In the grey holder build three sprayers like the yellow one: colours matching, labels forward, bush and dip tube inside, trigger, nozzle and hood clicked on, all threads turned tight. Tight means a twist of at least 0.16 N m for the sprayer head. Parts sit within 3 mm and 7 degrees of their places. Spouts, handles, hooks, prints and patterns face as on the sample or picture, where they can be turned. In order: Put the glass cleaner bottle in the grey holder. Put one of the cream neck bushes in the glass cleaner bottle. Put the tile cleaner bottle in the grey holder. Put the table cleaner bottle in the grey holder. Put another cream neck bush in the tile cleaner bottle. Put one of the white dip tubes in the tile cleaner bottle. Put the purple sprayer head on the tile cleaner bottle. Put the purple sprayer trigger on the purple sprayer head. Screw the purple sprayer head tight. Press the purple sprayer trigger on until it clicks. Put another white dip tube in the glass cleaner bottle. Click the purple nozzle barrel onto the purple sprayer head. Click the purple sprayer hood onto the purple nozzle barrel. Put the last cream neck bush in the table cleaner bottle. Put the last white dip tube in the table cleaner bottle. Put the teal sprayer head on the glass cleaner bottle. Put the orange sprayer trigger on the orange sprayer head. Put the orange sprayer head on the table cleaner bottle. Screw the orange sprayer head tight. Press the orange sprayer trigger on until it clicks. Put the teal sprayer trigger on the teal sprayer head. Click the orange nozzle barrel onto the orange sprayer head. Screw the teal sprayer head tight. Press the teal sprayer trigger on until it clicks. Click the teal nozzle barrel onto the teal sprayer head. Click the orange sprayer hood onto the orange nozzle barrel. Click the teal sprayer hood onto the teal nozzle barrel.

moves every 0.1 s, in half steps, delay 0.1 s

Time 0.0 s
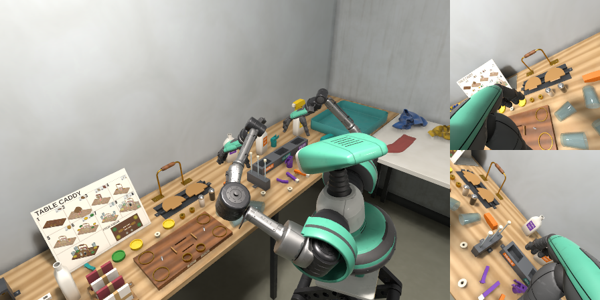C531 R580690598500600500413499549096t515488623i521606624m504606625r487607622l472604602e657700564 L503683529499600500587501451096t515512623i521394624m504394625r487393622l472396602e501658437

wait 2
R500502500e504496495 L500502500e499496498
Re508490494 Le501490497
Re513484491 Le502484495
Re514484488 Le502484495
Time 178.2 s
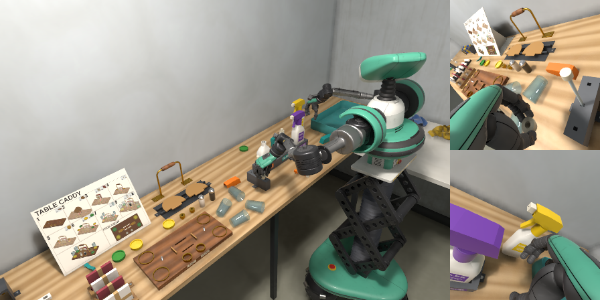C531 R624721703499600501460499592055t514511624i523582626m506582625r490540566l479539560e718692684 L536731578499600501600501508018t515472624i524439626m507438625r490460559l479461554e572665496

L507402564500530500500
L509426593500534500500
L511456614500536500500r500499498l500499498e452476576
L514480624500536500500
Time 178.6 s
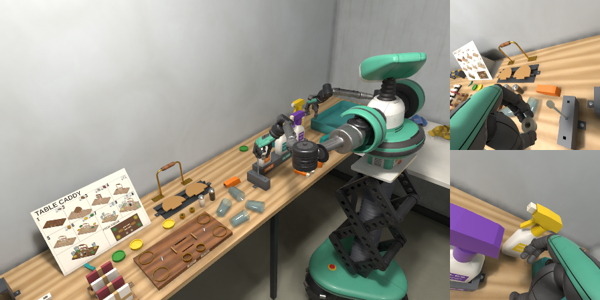C531 R624721703499600501460499592055t514511624i523582626m506582625r490540566l479539560e718692684 L538714599499600500598501480018t515472624i524439626m507438625r490458557l478459552e566662506

L513492627501536502500
L515498626501534502500
L514500619501532502500e475488597
L514502611500530500500e484486588
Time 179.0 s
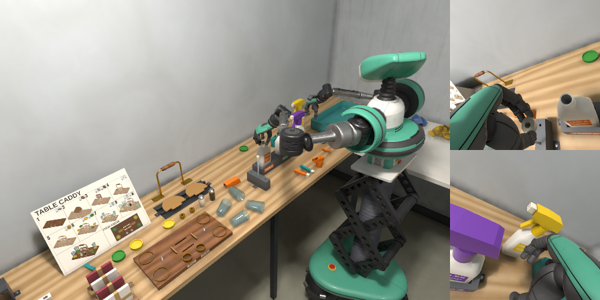C531 R624721703499600501460499592055t514511624i523582626m506582625r490540566l479539560e718692684 L541713622499600500592501460018t515472624i524439626m507438625r490458556l478459551e559658526

L510500586502524499500
L506498558503516501500
L503502526
hold
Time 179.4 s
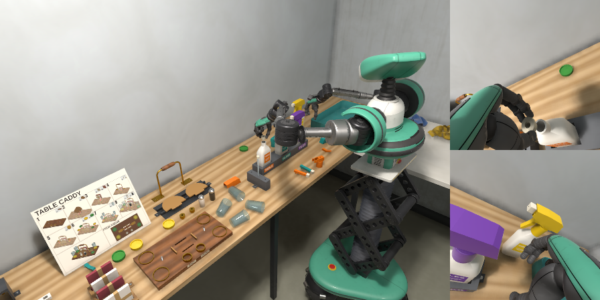C531 R624721703499600501460499592055t514511624i523582626m506582625r490540566l479539560e718692684 L542713636498600500586502449018t515472624i524439626m507438625r490458556l478459551e557657537

L500500500
hold
L500502500
L500514500503500501500
L501524502504500500500
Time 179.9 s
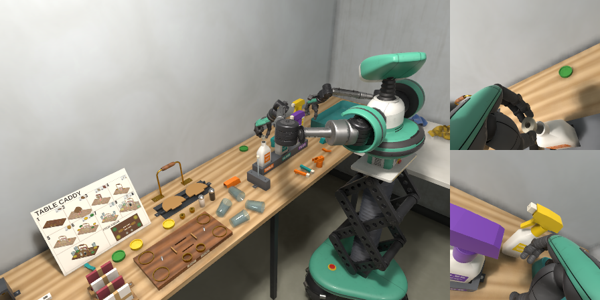C531 R624721703499600501460499592055t514511624i523582626m506582625r490540566l479539560e718692684 L542713636498600501586502449018t515472624i524439626m507438625r490458556l478459551e557657537

L503526501
L500524500
L500520500
L500516500
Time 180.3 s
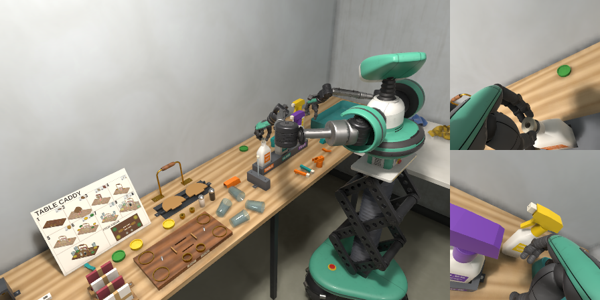C531 R624721703499600501460499592055t514511624i523582626m506582625r490540566l479539560e718692684 L542718636498600503586503449018t515472624i524439626m507438625r490458556l478459551e557659537

L502514499500500500500
Lm499510497r500499499l500499500
hold
L499508498
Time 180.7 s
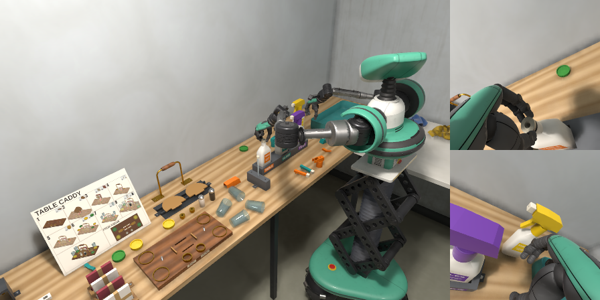C531 R624721703499600501460499592055t514511624i523582626m506582625r490540566l479539560e718692684 L542719636498600503586504449018t515472624i524439626m506439625r490458556l478458551e557660537

L499508498
L499514498t503476492i497513495m500511495
L499520498
L499524498
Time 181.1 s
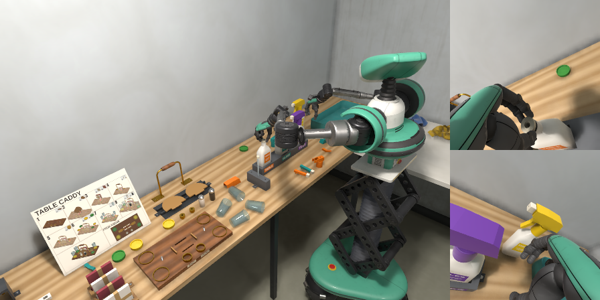C531 R624721703499600501460499592055t514511624i523582626m506582625r490540566l479539560e718692684 L542720636498600503586504449018t515472624i524439625m506439625r490457556l478458551e557660537

L499526498
L501526497m500508498
Lt501474492i499511497m500509498
hold
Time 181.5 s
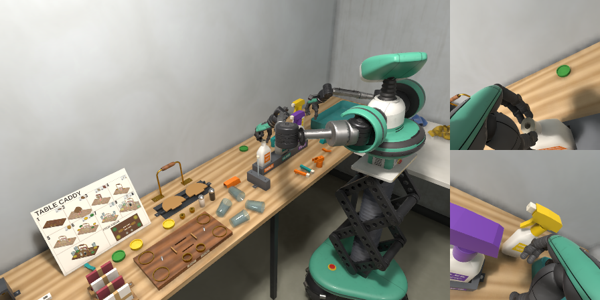C531 R624721703499600501460499592055t514511624i523582626m506582625r490540566l479539560e718692684 L542721637497600504586505449018t516473625i523440625m506441623r490457556l478458551e557661537

hold
L501514497t501480494i498508497m500507498
L501504497t500493499i499503499m500502500
Lt500501500i500499500m499500500
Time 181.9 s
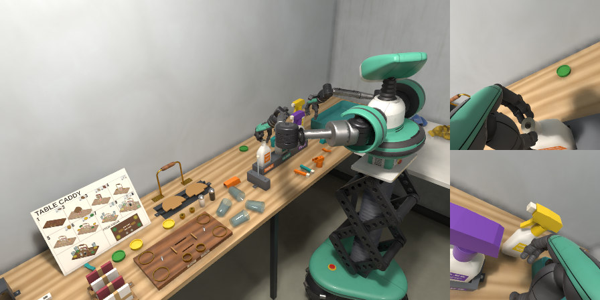C531 R624721703499600501460499592055t514511624i523582626m506582625r490540566l479539560e718692684 L542721637497600504586504449018t516474625i524440626m506440623r490457556l478458551e557661537

L499502498t500501500i500499500m500499500
L501492497t500501500i500498500m500498500
L501480497t500501500i500497500m500497500e501484497
L504474498497500499500t500504499i500493499m500494500r500501502l500501501e501482502
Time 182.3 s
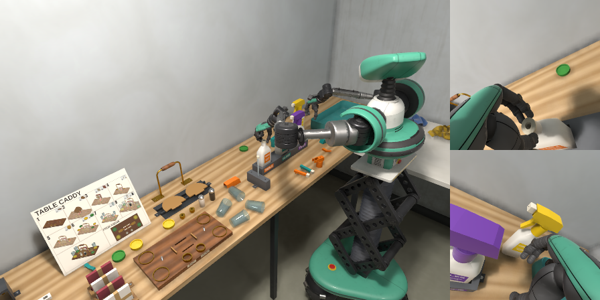C531 R624721703499600501460499592055t514511624i523582626m506582625r490540566l479539560e718692684 L542720636498600503586503449023t516476625i524438626m506438623r490457556l478458551e557659537

L505478497495500498500t500506499i500489499m500490501l500500503
Lt499503500i500491500m500491502r500501505l500501503
L500496500r500501504l501502506
Lr500501507l501501504
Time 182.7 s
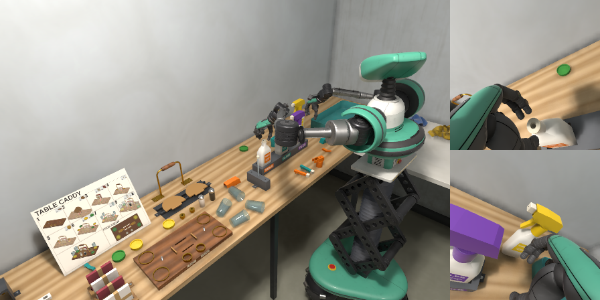C531 R624721703499600501460499592055t514511624i523582626m506582625r490540566l479539560e718691683 L543716636499600501586501449038t515481625i524427625m506428625r490459560l478459555e557658538

Lt500499500
Lt500494499i499503500m500502500r500501504l501501503
Lt500493499i499505500m500505500
Lt500494500i500505500
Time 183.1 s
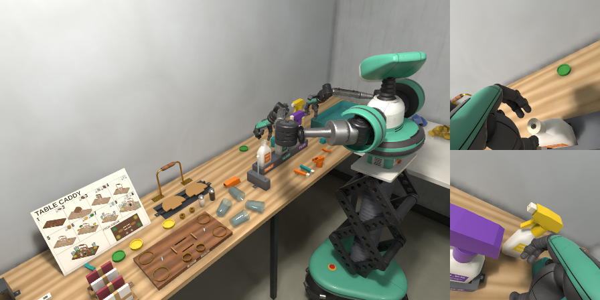C531 R624721703499600501460499592055t514511624i523582626m506582625r490540566l479539560e718691683 L543716636499600501586501449034t515477624i524429625m506429625r490460565l479461558e557658538

Li500505500m500505500
Lt500497500i500505500m500505500
Lt500496500i500505500
Lt500495500i500505500m500505500
